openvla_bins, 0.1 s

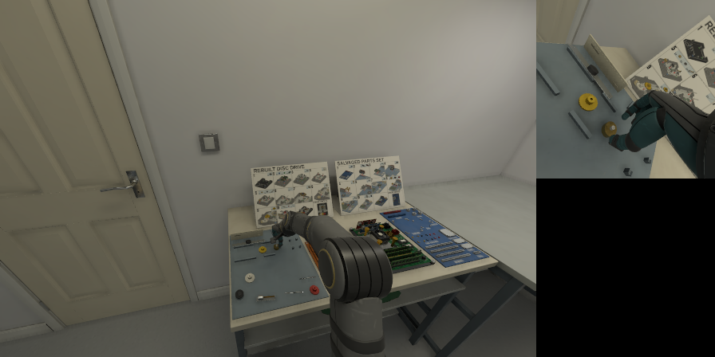R 40 270 763, 0 89 45, -37 -42 83, 20, tips 12 17 105, 13 62 105, 5 37 62. Base. Camera 629, 0 -89 -46

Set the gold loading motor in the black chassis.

128 131 130 128 128 128 62 128 128 128 128 128 128 128 128 128 128 128 128
